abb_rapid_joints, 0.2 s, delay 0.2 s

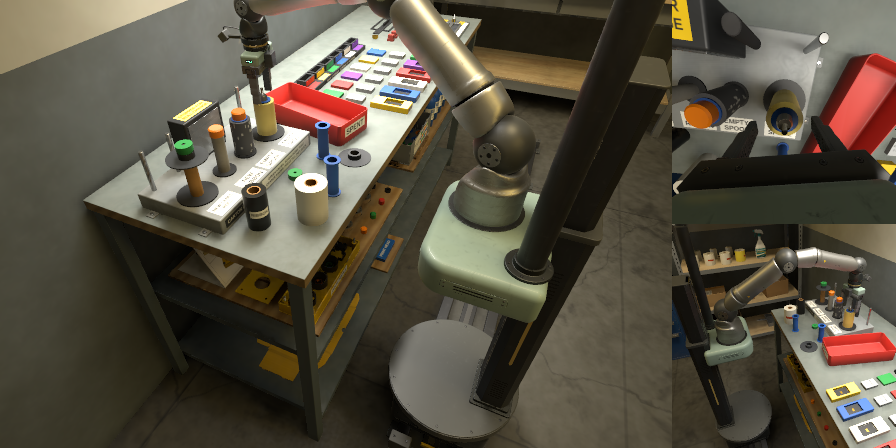R joints 21 48 22 61 -17 75 -13, 684 -111 1030, -1 0 -100, 21 -98 0, 77. Torso joints 536. Base. Camera 21 812 1546, 32 -67 -67, -91 -42 -1
MoveAbsJ [21.0,47.6,22.4,61.2,-17.0,74.6,-13.0], vmax, fine, tool0;
g_MoveTo 76.7;
Set_torso [535.8];
Set_base [0.0,0.0,0.0];

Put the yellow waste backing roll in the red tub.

MoveAbsJ [21.0,49.3,21.7,64.2,-17.5,69.5,-12.4], vmax, fine, tool0;
Set_base [0.0,-0.2,0.0];
